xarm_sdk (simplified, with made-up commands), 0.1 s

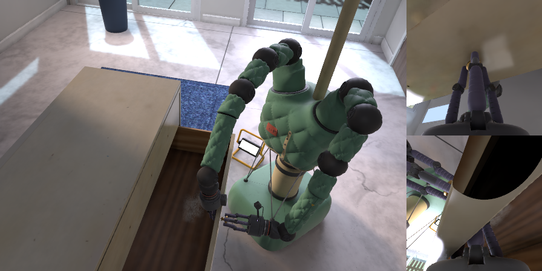R 601 106 544, -11 11 -99, 96 26 -8, 3. L 561 147 538, 71 -71 1, 71 71 -4, 31. Camera 1100 679 1692, -43 -59 -68, -83 56 5
right.set_servo_cartesian([601.4, 105.8, 544.1, -175.5, -7.9, 104.6])
right.set_gripper_position(23)
left.set_servo_cartesian([560.8, 147.0, 538.3, -82.1, 87.5, -127.1])
left.set_gripper_position(260)

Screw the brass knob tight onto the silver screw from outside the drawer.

right.set_servo_cartesian([599.7, 107.2, 543.2, -175.4, -8.0, 104.7])
right.set_gripper_position(0)
left.set_servo_cartesian([561.9, 146.1, 538.4, -85.0, 87.0, -130.0])
left.set_gripper_position(336)
